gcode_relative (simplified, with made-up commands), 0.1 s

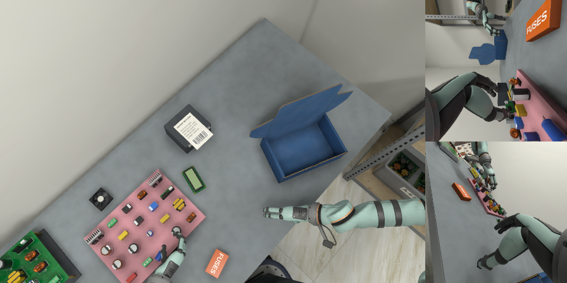R 352 -162 58, 22 26 -94, 60 72 34, 67, tips 12 -1 105, 18 79 105, 4 79 105. L 446 158 92, 73 -11 -67, -13 95 -30, 38, tips 12 -14 105, 18 -65 105, 3 -65 105. Base. Camera 346 69 1096, 29 -16 -94, -50 -86 0

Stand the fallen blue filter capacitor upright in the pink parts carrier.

T1 G91 G1 X0.0 Y0.0 Z0.0 A0.0 B0.0 C0.0 S67.4
T2 G91 G1 X-1.3 Y2.3 Z1.9 A-2.0 B1.6 C4.6 S38.4
